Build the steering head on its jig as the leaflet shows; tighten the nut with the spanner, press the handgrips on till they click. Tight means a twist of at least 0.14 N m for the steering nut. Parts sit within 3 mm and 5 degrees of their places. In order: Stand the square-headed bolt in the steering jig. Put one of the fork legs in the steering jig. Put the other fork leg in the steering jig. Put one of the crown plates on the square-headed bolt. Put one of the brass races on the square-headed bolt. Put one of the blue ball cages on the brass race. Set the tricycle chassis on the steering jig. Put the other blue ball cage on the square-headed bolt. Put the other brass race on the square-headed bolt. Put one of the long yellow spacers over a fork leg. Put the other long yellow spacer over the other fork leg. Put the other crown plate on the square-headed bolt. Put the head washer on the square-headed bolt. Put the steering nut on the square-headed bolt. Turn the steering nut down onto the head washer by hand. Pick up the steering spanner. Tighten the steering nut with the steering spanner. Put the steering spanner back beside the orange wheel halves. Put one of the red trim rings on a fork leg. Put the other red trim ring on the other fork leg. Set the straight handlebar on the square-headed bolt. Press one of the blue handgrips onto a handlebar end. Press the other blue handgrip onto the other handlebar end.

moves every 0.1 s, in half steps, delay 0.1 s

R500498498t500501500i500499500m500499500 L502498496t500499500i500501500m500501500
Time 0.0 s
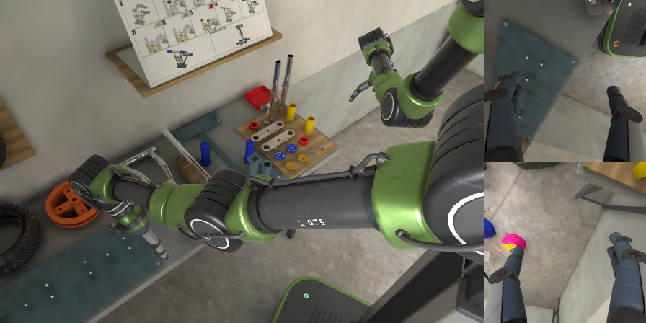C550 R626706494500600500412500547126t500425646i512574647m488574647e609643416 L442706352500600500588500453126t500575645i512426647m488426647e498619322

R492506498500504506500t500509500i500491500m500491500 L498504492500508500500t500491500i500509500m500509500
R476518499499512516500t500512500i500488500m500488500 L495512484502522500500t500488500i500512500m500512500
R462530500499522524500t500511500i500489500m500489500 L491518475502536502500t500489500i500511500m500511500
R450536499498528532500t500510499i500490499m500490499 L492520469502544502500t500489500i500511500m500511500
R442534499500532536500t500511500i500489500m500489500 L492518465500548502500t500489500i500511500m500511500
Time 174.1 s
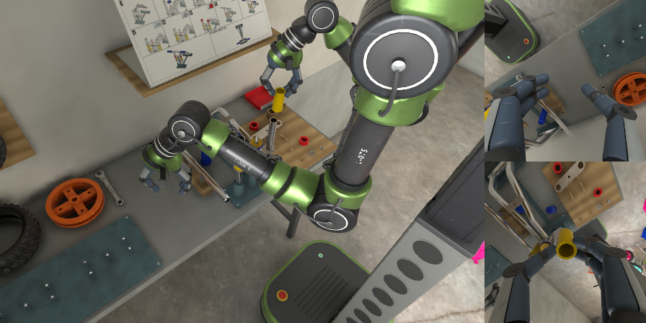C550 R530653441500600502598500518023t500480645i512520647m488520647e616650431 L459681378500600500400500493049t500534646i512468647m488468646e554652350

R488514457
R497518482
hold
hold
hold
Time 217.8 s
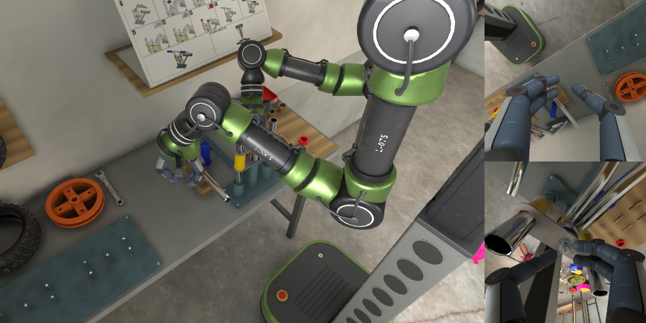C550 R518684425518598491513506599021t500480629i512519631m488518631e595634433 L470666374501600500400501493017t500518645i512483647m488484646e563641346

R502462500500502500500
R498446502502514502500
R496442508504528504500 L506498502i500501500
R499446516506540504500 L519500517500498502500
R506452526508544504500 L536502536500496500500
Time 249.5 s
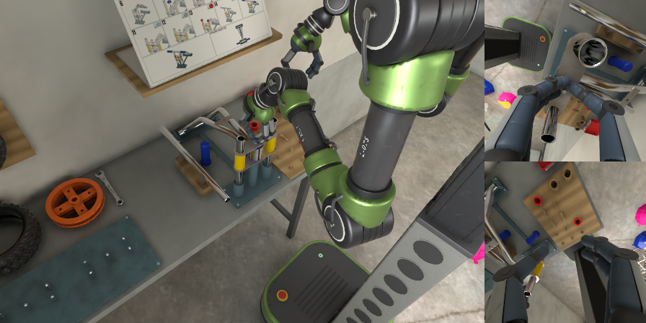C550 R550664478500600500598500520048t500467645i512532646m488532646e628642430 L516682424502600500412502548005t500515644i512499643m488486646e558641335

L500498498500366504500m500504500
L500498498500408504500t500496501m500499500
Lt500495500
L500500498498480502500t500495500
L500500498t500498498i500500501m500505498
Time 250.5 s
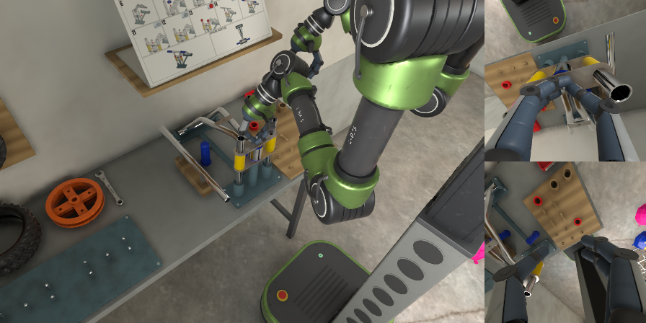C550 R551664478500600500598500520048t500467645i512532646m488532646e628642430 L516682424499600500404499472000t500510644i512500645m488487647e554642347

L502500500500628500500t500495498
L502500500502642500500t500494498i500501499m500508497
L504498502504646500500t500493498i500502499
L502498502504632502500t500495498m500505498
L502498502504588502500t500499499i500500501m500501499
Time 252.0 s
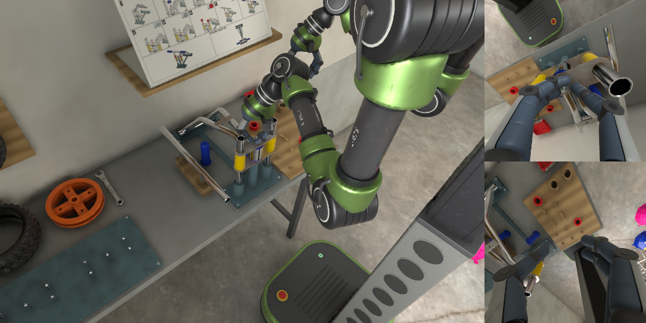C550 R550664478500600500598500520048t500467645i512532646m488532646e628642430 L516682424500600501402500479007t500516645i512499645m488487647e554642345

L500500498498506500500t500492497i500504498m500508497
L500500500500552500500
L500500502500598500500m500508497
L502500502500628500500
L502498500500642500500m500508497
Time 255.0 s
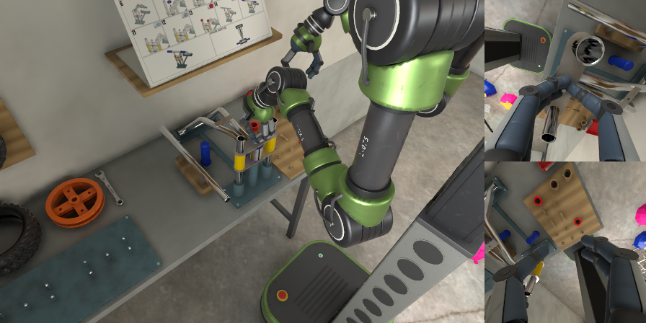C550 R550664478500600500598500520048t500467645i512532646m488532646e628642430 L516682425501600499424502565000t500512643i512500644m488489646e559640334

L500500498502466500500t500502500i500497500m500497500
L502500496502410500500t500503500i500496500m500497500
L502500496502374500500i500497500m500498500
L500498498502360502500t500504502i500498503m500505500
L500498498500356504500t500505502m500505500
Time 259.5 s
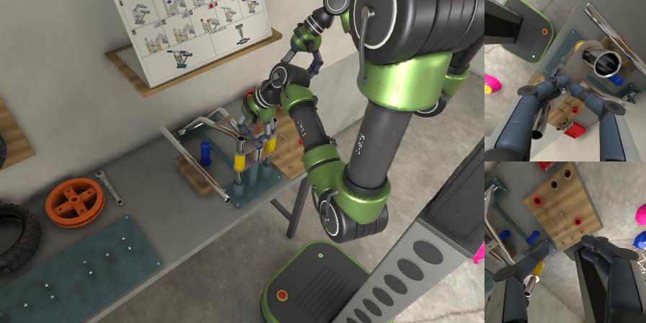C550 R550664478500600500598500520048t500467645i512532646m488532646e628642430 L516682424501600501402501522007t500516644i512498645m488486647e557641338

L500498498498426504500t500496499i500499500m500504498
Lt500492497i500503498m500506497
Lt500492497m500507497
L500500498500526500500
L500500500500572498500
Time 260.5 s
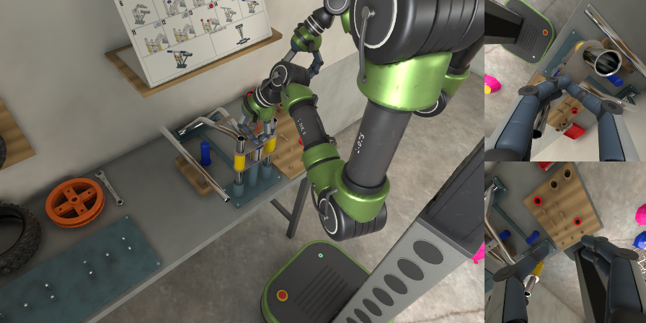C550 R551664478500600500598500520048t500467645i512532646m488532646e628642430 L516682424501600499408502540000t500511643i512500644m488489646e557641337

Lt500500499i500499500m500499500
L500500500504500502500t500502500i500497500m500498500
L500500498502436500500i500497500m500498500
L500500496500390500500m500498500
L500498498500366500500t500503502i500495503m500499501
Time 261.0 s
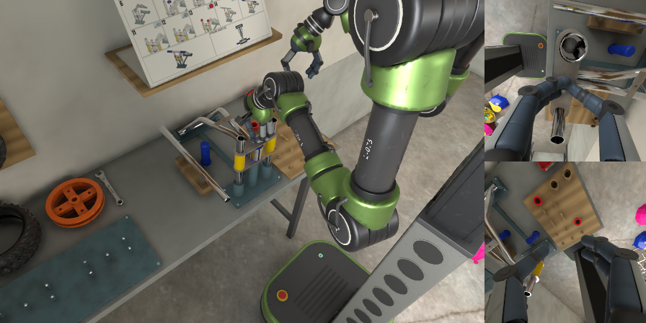C550 R550664478500600500598500520048t500467645i512532646m488532646e628642430 L516682424500600500429500570002t500512642i512500643m488487646e560640333

L500498498502356502500t500506503i500497503m500504501
L500498498500356504500
L500498498500382504500t500501500i500497501m500501499
L500500498498426502500t500495499i500499500m500503498
Lt500491497i500503499m500506497
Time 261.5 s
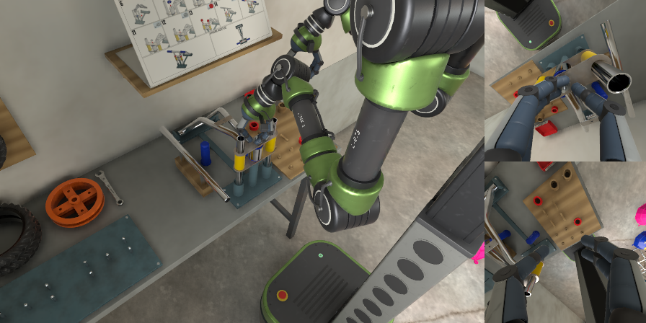C550 R551664478500600500598500520048t500467645i512532646m488532646e628642430 L516682424500600501401500485008t500518645i512497645m488487647e555642344

Lt500492497i500503498m500507497
L500498498500496500500
Lt500496499i500503499m500508497
Lt500498500i500501501m500507498
Lt500500501i500500501m500505498
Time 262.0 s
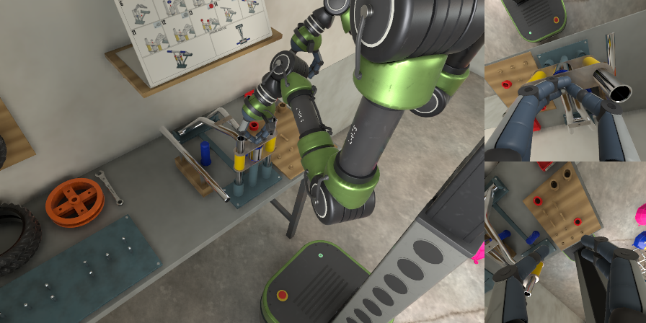C550 R551664478500600500598500520048t500467645i512532646m488532646e628642430 L516682424500600501405500470000t500510643i512500643m488488646e554642347

L500500500500524500500t500499500m500506498
L500502500500570500500t500498499i500501500m500507498
L502502500500610500500t500496498i500502499m500508497
L502502500500634500500m500507497
L502500500502644500500t500496499i500502500m500508497
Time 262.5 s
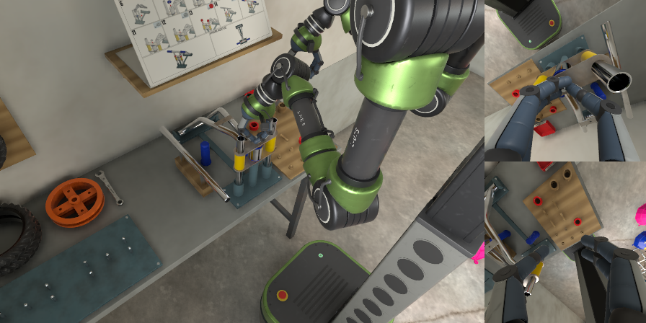C550 R551664478500600500598500520048t500467645i512532646m488532646e628642430 L516682424501600500400501499000t500510643i512501644m488489647e555642342

L502500502502648502500i500502500
L500500502504622502500t500497499i500500501m500506498
L500500502t500500501i500493501m500501499
L500500500504510502500t500505502i500485502m500497500
L500500498502444500500t500506502i500484502m500496500
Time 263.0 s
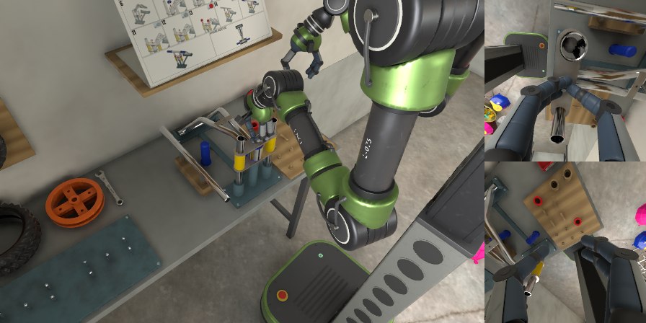C550 R550664478500600500598500520048t500467645i512532646m488532646e628642430 L516682425501600499436501576000t500510643i512501644m488489646e560640333

L502502496500394500500t500506501i500483503m500496500
L500500496502368502500i500488502
L500498496500358504500t500496500i500502501m500504500
L498498496500356504500t500497501i500504500
L500498498500378502500t500497501
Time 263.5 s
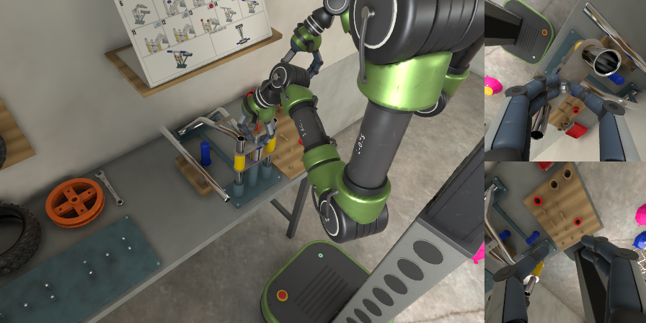C550 R550664478500600500598500520048t500467645i512532646m488532646e628642430 L516682424501600500403501524014t500516645i512483647m488485647e557641338

L500498498500422502500t500496500i500505500m500500499
Lt500495500i500505500
Lt500495500i500505500m500499500
L500500498500522500500t500499499i500502499m500502500
L500500500500568500500t500496497i500504498m500505499
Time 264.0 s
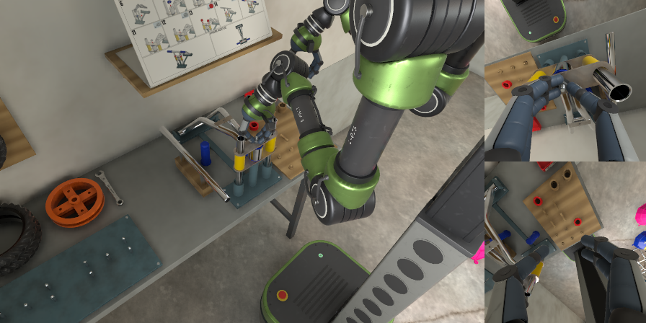C550 R550664478500600500598500520048t500467645i512532646m488532646e628642430 L516682424500600501404500470006t500510646i512489647m488486646e554642346

L502500500500610500500t500492496i500507497m500508498
L502500500500634500500t500491496i500508497m500508497
L502500500502644500500
L502500502502648502500
L502498502504622502500t500496499i500503499m500504499
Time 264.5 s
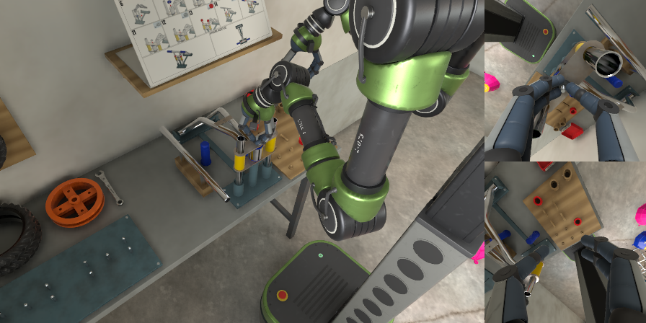C550 R550664478500600500598500520048t500467645i512532646m488532646e628642430 L516682424502600499408502538004t500510645i512491647m488487647e557641337

Lt500499500i500499500m500500501
L502498500504508502500t500502500i500498500m500498500
L502500498502442500500t500503500i500496500m500497500
L500500496502394500500t500504499i500495500m500496499
L498500498502368502500m500497500
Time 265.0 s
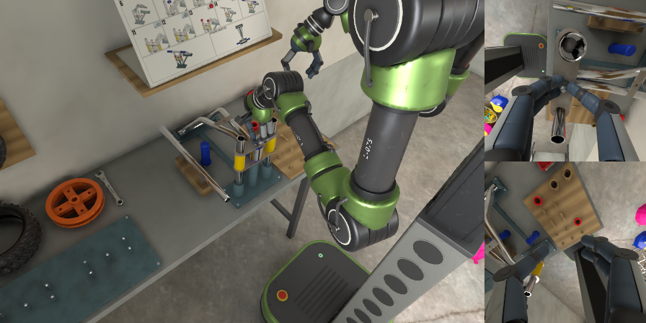C550 R550664478500600500598500520048t500467645i512532646m488532646e628642430 L516682424501600500430501571008t500512645i512489646m488486647e560640333

L498498498500358502500t500501500i500505500m500505500
L500498498500356502500t500502501i500504500m500505500
L500498498500378502500t500502501i500505500m500505500
L500498498498422504500i500505500m500501500
L500498498498462502500t500499500i500501500
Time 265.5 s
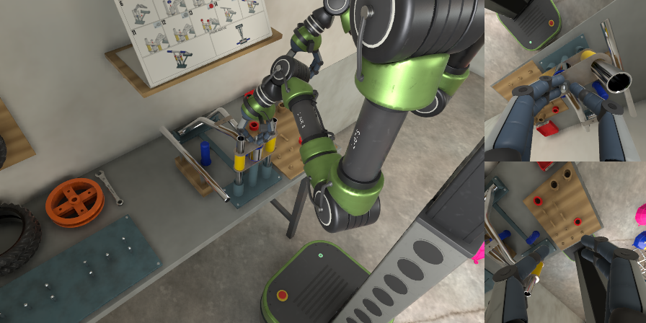C550 R550664478500600500598500520048t500467645i512532646m488532646e628642430 L516682424501600501401501486010t500515645i512490647m488487647e555642344

Lt500495498i500503498m500504498
Lt500492497i500505497m500507497
Lt500492497i500506497m500508497
Lm500508497
L500500500500526500500
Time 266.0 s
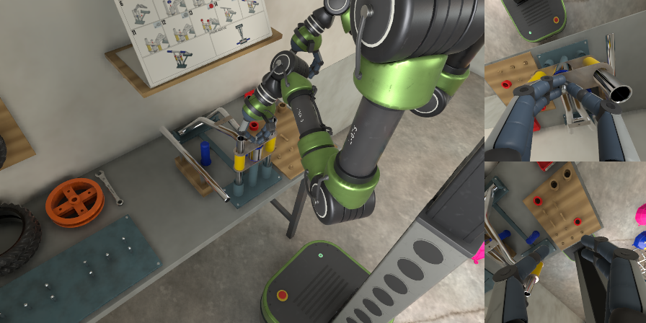C550 R551664478500600500598500520048t500467645i512532646m488532646e628642430 L516682424500600500405500470004t500510643i512492646m488488646e554642347

L500500500500570500500
L500500500500610500500
L500500500500636500500
L500500502502644500500
L502500502502648500500
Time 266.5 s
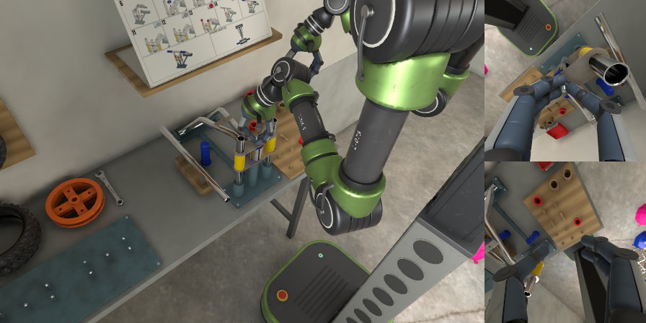C550 R550664478500600500598500520048t500467645i512532646m488532646e628642430 L516682424501600499402501518003t500510643i512493646m488488646e556641339

L502498502504622502500t500498499i500502499m500503499
Lt500499500i500499500m500499500
L502498500504508502500t500501500i500497501m500498500
L502500498502442500500t500503500i500496501m500497500
L500500496502394500500
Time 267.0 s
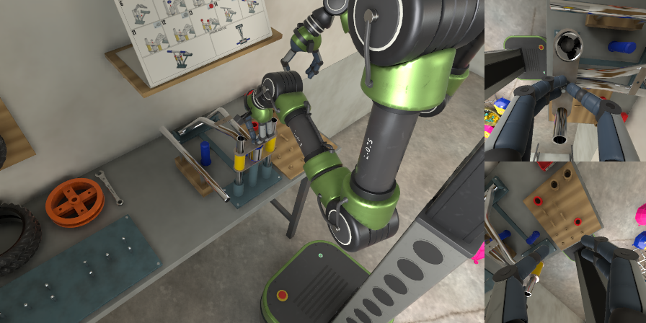C550 R550664478500600500598500520048t500467645i512532646m488532646e628642430 L516682425500600500437500577004t500511644i512493645m488487647e561640333

L498500498502368500500
L498498498502358502500t500504502i500503501m500505500
L498498498500354502500t500504502m500504500
L500498498500378504500m500505500
L500498498498422504500t500499500i500500499m500501500
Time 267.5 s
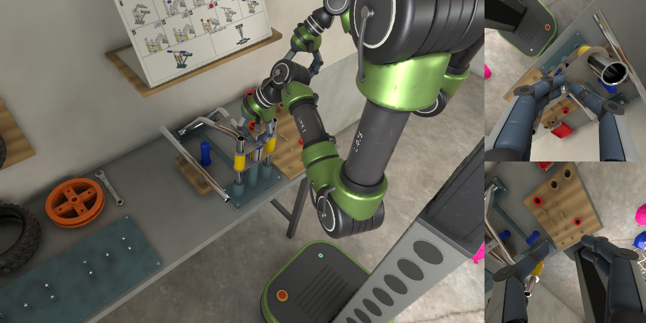C550 R550664478500600500598500520048t500467645i512532646m488532646e628642430 L516682424501600501400501504009t500516645i512493646m488487647e556641341

Lt500495498i500502498m500504498
Lt500492497i500505497m500507497
L500500500500522498500t500492497m500508497
L500500500500568498500i500505498m500508497
L500500502500610498500i500506498m500508497
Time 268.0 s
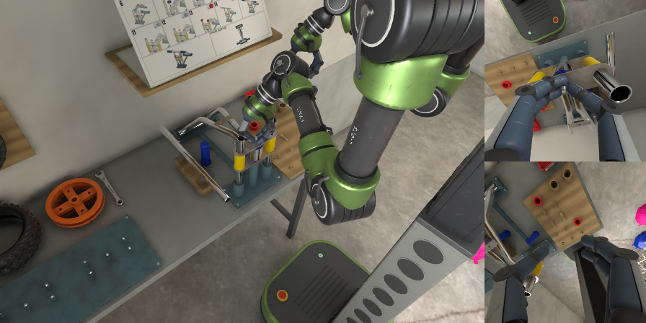C550 R551664478500600500598500520048t500467645i512532646m488532646e628642430 L516682424499600500404499473002t500511643i512495645m488488647e554642346

L500500502500636500500
L500500502502644500500t500496499
L502498502502648502500i500503499m500508497
L502498504504622502500t500498500i500501500m500504499
L502498504506578502500t500500499i500498501m500499500
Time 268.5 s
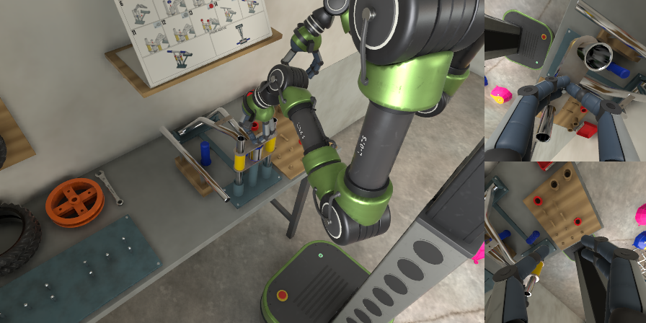C550 R550664478500600500598500520048t500467645i512532646m488532646e628642430 L516682424502600499417502556000t500510643i512499644m488489646e559641335

Lt500502500i500496501m500498500
L502500498504516500500t500503500i500495501m500497500
Lt500504500i500494500m500496500
Lt500507501i500487501m500494500
Lt500505502i500484501
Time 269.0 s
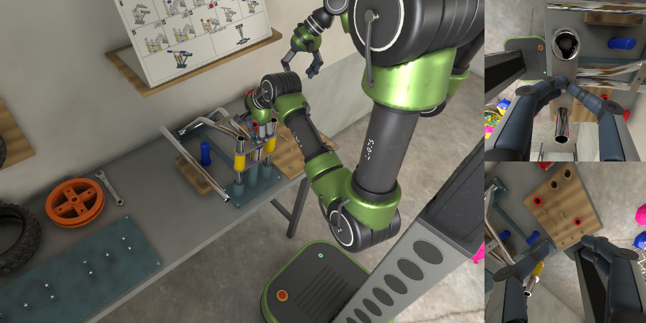C550 R550664478500600500598500520048t500467645i512532646m488532646e628642430 L516682425500600501441500581006t500513643i512495645m488486646e561640332

Lt500504502i500489501
Lt500502501i500494501
Lt500502501i500499501
L500498500500492500500t500498501i500503501m500503500
L502498500498456500500t500498500i500501500m500502500
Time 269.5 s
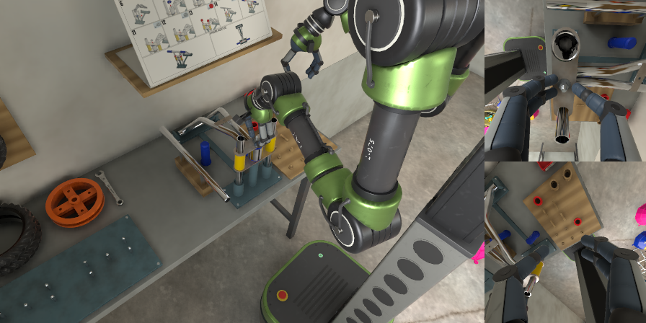C550 R550664478500600500598500520048t500467645i512532646m488532646e628642430 L516682425501600501441500581021t500519645i512481646m488481646e561640332

L502498500496416502500t500494498i500504499m500505499
L502498500498382502500t500490497i500507498m500508498
L500498500500364502500t500493497i500506498m500506498
L498498500500356502500t500495498m500505498
L500498498500358502500i500503499
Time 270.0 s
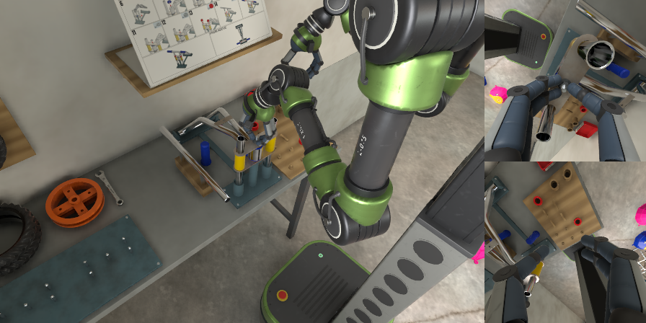C550 R550664478500600500598500520048t500467645i512532646m488532646e628642430 L516682424501600499407501538007t500512643i512487645m488488645e557641337

L500496498498392504500t500500501i500500501m500500501
L500496498498436502500m500499501
L500498498t500500501
L502500498500494500500t500499500i500501500m500501500
L502500500500524500500
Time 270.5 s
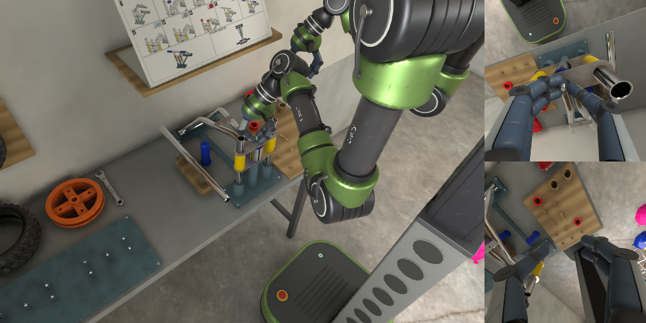C550 R550664478500600500598500520048t500467645i512532646m488532646e629642430 L516682424500600500404500471005t500511644i512488646m488489645e554642347

L502500500500558500500
L502500500500586500500
L502500500500600500500t500499500m500501500
L502500500502606500500t500498500
L502498500502604500500
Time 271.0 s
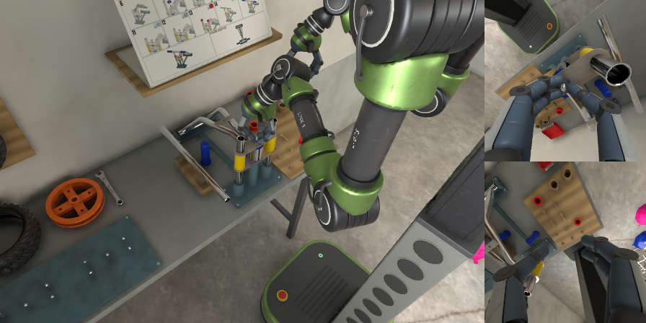C550 R550664478500600500598500520048t500467645i512532646m488532646e629642430 L516682425501600499400501510004t500511644i512489645m488490645e555642342

L502498500502582502500t500501500i500499500m500499500
L502498502502554502500t500505501i500496501m500495501
L502500500502554500500t500509501i500493501m500491501
L502500500502570500500t500508501i500493501
L502500500502566500500
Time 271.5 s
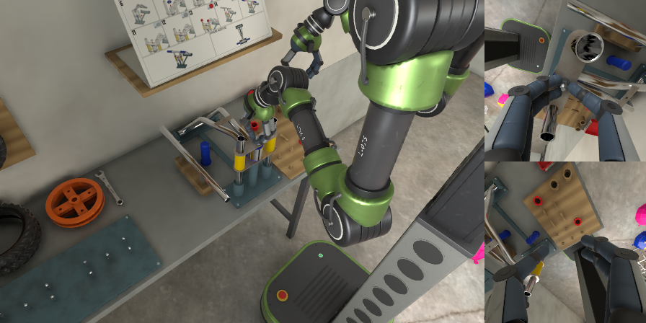C550 R550664478500600500598500520048t500467645i512532646m488532646e628642430 L516682425500600499420501561011t500515645i512486646m488486646e559641335

L502498500502544500500
hold
hold
hold
hold
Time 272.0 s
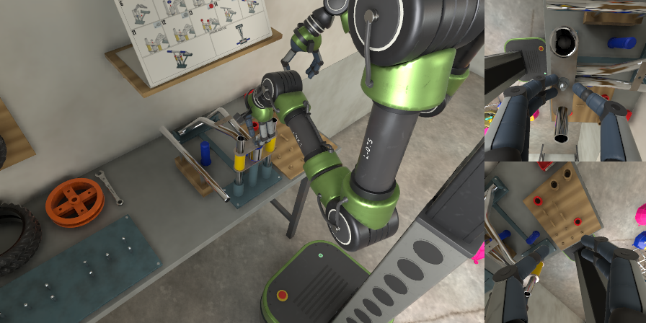C550 R550664478500600500598500520048t500467645i512532646m488532646e628642430 L516682425500600499442500581021t500520645i512481647m488481646e561640333

L500486498
L500472498
L502456498
L502448498
L502452498
